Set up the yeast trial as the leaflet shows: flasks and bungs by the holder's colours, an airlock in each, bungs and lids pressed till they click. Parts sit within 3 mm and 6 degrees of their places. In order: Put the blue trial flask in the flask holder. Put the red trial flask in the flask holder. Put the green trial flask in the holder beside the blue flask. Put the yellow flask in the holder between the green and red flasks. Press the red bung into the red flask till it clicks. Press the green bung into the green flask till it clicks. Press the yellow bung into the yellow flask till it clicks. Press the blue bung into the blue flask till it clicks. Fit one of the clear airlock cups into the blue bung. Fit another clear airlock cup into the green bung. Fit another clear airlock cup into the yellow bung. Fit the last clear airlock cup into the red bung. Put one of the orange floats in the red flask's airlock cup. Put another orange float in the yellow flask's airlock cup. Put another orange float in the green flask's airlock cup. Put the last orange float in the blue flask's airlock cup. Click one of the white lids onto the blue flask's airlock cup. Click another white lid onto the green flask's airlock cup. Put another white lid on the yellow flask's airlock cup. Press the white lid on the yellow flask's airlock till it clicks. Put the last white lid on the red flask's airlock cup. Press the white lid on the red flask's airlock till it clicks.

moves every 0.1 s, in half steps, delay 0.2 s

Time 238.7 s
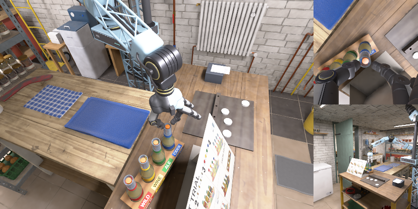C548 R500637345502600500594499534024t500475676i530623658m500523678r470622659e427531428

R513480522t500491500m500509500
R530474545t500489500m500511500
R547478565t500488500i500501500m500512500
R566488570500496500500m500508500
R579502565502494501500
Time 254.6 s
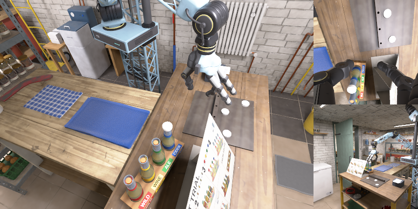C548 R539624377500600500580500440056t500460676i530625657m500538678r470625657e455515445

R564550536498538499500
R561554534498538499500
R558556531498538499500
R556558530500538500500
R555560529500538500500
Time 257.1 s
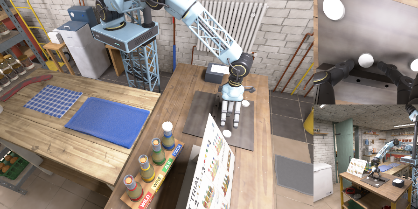C548 R580683397499600500482500402056t500460676i530625657m500538678r470625657e499551450

R499506502
R499500502
Rt500502500m500498500
Rt500505500m500495500
Rt500509500m500491500
Rt500511500m500489500
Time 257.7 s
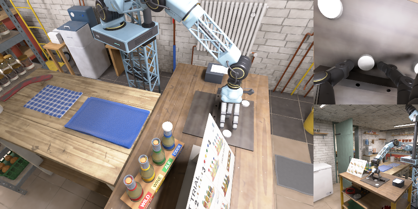C548 R580685397500600500482500402055t500460676i530625657m500538678r470625657e499552450

Rt500501500m500499500
Rt500503499i500498502m500495499r500496503
Rt500503499i500495504m500496499r500493506
Ri500494505m500495499r500493506
Ri500495504r500493506
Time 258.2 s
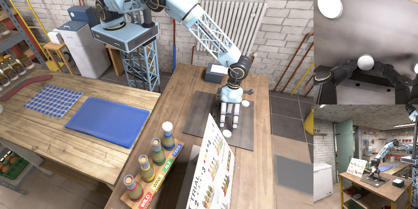C548 R580685397500600500482500402039t500468676i530624658m500530678r470622659e499552450

Ri500494505r500494505
Ri500494505r500496503
Rr500499501
Ri500499501
R500500500
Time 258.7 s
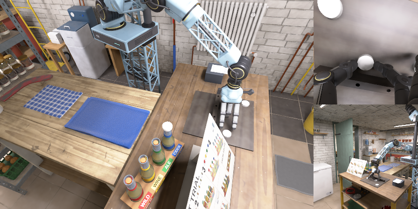C548 R580685397500600500482500402037t500469675i530615665m500529678r470614666e499552450

Ri500502498r500502498
R500500500
hold
hold
R498484499
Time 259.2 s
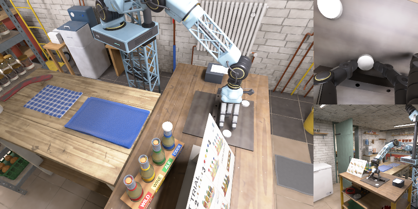C548 R580685397500600500482500402037t500469675i530612668m500529678r470612667e499552450

R494464498
R477440496
R454426492
R431422488
R415426485
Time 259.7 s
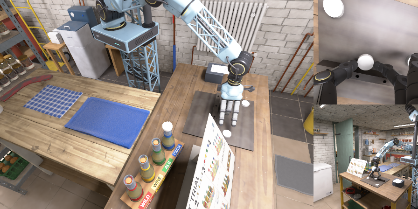C548 R576675395500600500483500402036t500469675i530611668m500529678r470612668e495543450

R408432484500498500500
R406438480502496501500
R407442476502492501500
R410448473503488500500
R410448470503484500500
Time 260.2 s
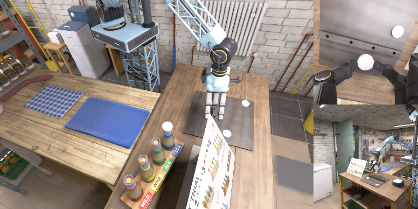C548 R553658390500600499486499401036t500469675i530611668m500529678r470612668e478524450

R407446470502484501500
R408444466502486501500
R412446461502486501500e430470492
R416448451502486501500
R418448445502484501500
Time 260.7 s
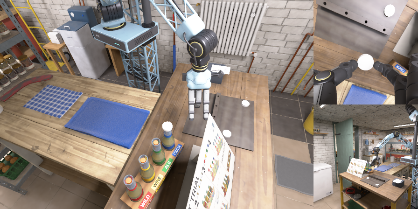C548 R530644381500600500499500400036t500469675i530611668m500529678r470612668e459512449

R427450437502484501500
R432454428500486500500
R437462420500486500500
R440470414500486500500
R445478408500486500500
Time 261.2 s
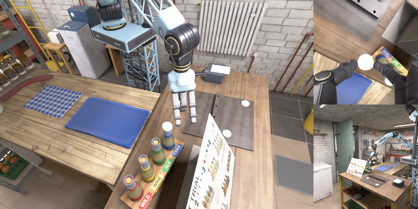C548 R511632364500600500513500401036t500469675i530611668m500529678r470612668e446511445

R445484405500486500500
R443492406499486502500
R441496409499486502500
R444502415500486500500
R446506425498486499500
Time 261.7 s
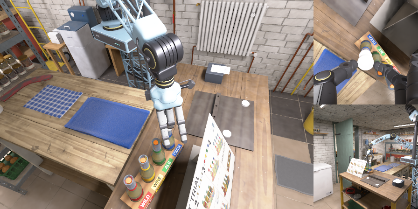C548 R497628340500600500526501403036t500469675i530611668m500529678r470612668e441523434

R458512445497490500500
R474512469
R488510490499498502500
hold
hold
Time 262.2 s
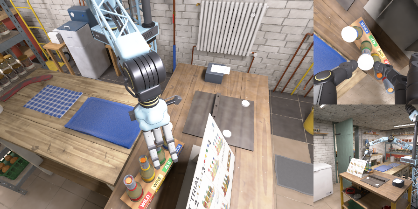C548 R488631327500600500533500406036t500469675i530611668m500529678r470612668e438533428

hold
hold
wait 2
R502498501
hold
R504498501
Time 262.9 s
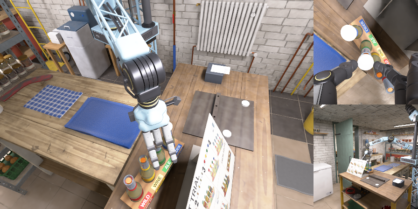C548 R488631327500600500533500406036t500469675i530611668m500529678r470612668e438533428

hold
hold
R497516500
R497530500
R498536499
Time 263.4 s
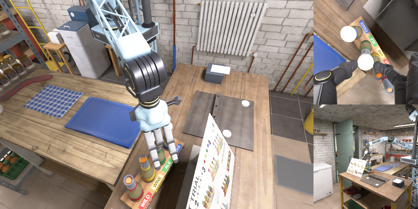C548 R488632327500600500533500406036t500469675i530611668m500529678r470612668e439534428

R498528499
R499522502
R499518502
R500518500
R500518500
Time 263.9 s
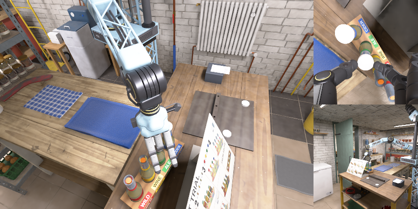C548 R488639327500600500533500406036t500469675i530611668m500529678r470612668e439537426

R499514502
hold
hold
hold
hold
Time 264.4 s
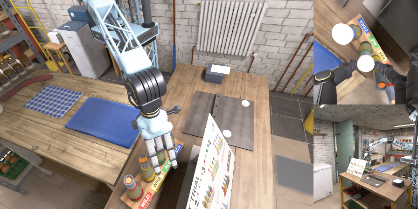C548 R488641327500600500533500406037t500469675i530611668m500529677r470612668e439538426

Rt500504500i500506495m500493499
Rt500513497m500480494
Rt500523492i500504497m500466486r500503497
Rt500530488i500502499m500458479r500501499
Ri500499500r500499501
R499506502t500530488i500498501m500457479
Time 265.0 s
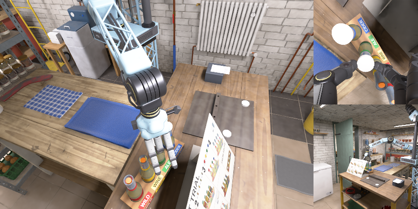C548 R488641327500600500533500406033t500470675i530611668m500527677r470610669e439538426

R499512502i500497502r500500499
R500516500i500493504r500499500
R502520501e492512493
R502522501e494510495
Rt500529489i500495502
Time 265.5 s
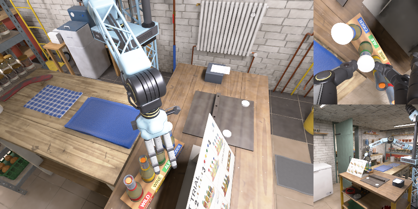C548 R488642327500600500533500406033t500471675i530604672m500527677r470603673e438538426

Ri500495502m500458480
Ri500495502
R502516501i500495502
R502510501
R502500501
R500492500
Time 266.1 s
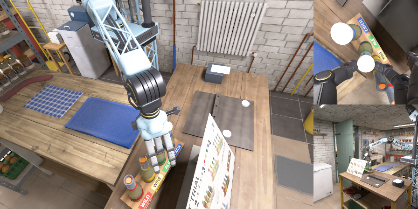C548 R488642327500600499533499406032t500471675i530597675m500527676r470602674e438538426

R499488502
R499488502t500528489i500499501m500460481r500505497
Rt500522493i500496502m500467487r500504497
Rt500516495i500493503m500475491r500502499
Rt500513497i500496502m500480494r500502498
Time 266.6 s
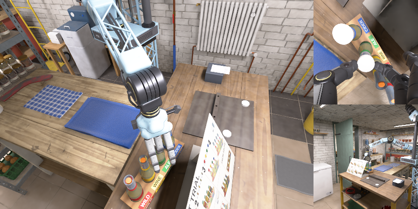C548 R488640327500600500533500406033t500471675i530595676m500527677r470603674e438537426

Ri500499500r500504497
Ri500503499r500505497
R499498502
R497498500
Rt500514496i500502499
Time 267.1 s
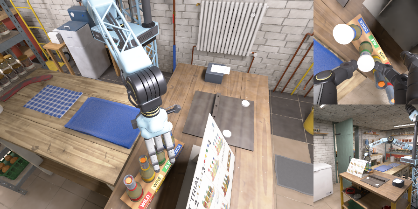C548 R488640327500600500533500406034t500470676i530592678m500527677r470602674e438537426

hold
hold
hold
R499506502
R499512502t500510497m500484495
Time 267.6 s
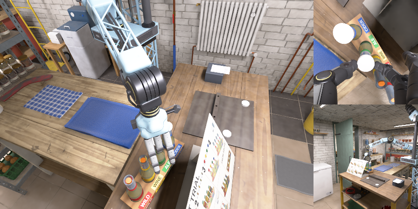C548 R488640327500600500533500406034t500470676i530594677m500527677r470607671e438537426

Rt500504499m500495499
Rt500499500m500501500
hold
Rt500499500
Rt500499500m500501500
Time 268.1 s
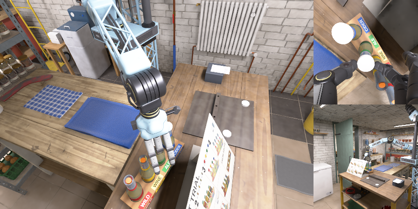C548 R487642327500600500533500406037t500469676i530594677m500529678r470607671e438538426

Rt500497500m500502500
Rt500493500i500510495m500507500r500506496
Rt500491500i500517491m500508500r500507495
Rt500494500i500517491m500506500r500514490
Rt500497500i500516489r500510492
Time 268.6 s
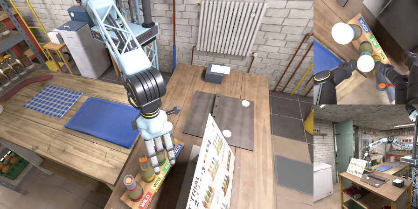C548 R487642327500600500533500406045t500464676i530599674m500533678r470609669e438538426

Ri500514489r500509492
R499500502i500512491r500507494
hold
Ri500504497
hold
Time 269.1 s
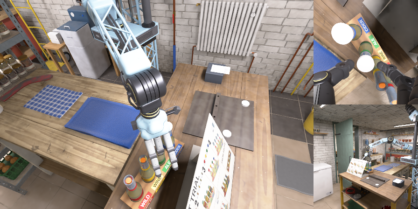C548 R487642327500600500533500406054t500460676i530622659m500537678r470623658e438538426

hold
R500488500
R500476500
R499462502
R500456503
R500460500
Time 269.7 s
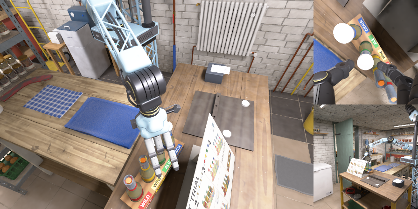C548 R487638327500600500533500406054t500460676i530625657m500537678r470625657e438536427

R497470500
R496486502
R497494500
hold
hold
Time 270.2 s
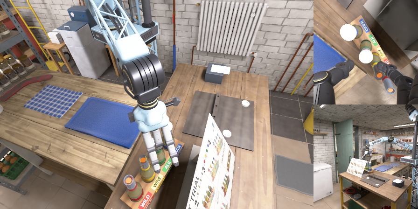C548 R487632327500600500533500406054t500460676i530625657m500537678r470625657e438534428

hold
hold
hold
R502500501
hold
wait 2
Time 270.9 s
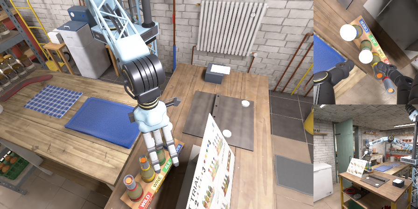C548 R487632327500600500533500406054t500460676i530625657m500537678r470625657e438534428

Rt500497501m500503501
Rt500484505m500515504
Rt500465505m500533504
Rt500453500m500540501
Rt500464497m500538496
Rm500524496
Rt500486496
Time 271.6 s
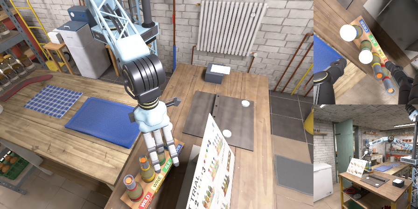C548 R487632327500600500533500406125t500425681i530625657m500573682r470625657e438534428

hold
Rt500496498
R503498508t500503500m500497500
R513496522t500507500m500493500
R526496546t500509499m500490499
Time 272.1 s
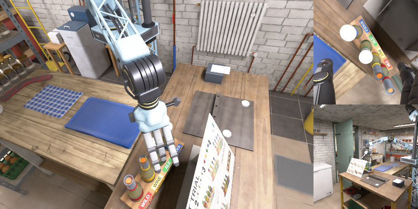C548 R487632327500600500533500406152t500408676i530625657m500590678r470625657e438533428

R539496571t500510499m500490499
R545498589t500509499m500490499
R548500597t500508500m500490500
R548506600t500507500m500490500
R548514600t500507500m500489500
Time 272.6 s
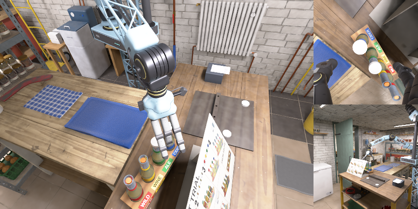C548 R496632343500600499533500406131t500421676i530625657m500575678r470625657e439520437

R551520597t500507500m500489500e512464532
R558526592t500507499m500488500
R564530585t500508499m500488500
R571534580500498500500t500508499m500488500
R575536573502494501500t500508500m500488498
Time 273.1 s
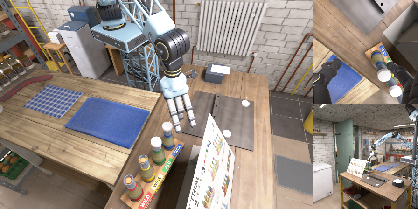C548 R510637368500600499533500406104t500431676i530625657m500559678r470625657e445511445

R580538566500488503500t500509500m500488493
R584540559500484503500t500510500m500489488
R589540556499482502500t500510500m500495492
R592538550499482502500t500510500m500496492
R594538547497484503500t500510497m500497495
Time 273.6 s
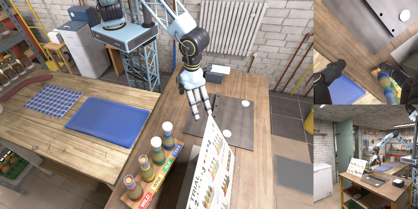C548 R530647385498600499541500409073t500443676i530625657m500539669r470625657e459514447

R595540543497484503500t500511492
R596540538497482503500t500511487m500499498
R598538534499482502500t500505492
R600538534497484500500t500504493
R603538531496484502500t500502495
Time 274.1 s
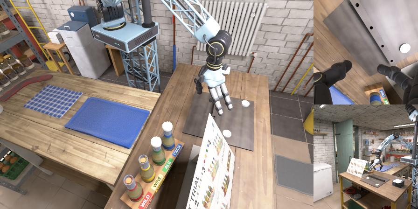C548 R555657396495600497555501416054t500459667i530625657m500536663r470625657e478525449

R603536528496482502500t500501501m500497499e572566509
R603536525496482502500t500503502i500497503m500491497r500497503
R601536524497484500500t500499500i500500499m500501500r500500499
R604536524497484500500i500500499m500503501r500501499
R604536521496484502500t500499497i500502498r500502498
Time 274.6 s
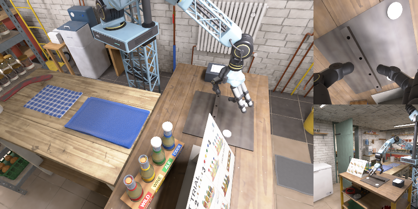C548 R582667404493600495567501426045t500463663i530623658m500531661r470623658e497543452

R601534518496484502500
R596532517496484502500
R577530511496486499500
R552526508496490499500
R524514502
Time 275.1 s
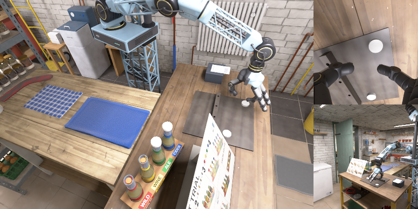C548 R608676409492599492577501436050t500462660i530625657m500536662r470625657e515569461

R507502504
hold
hold
hold
hold
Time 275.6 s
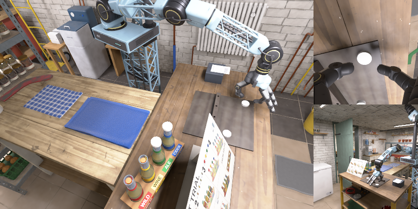C548 R614679409492599490579500438050t500462660i530625657m500536662r470625657e517570462

hold
R493498505
R493500505
hold
hold
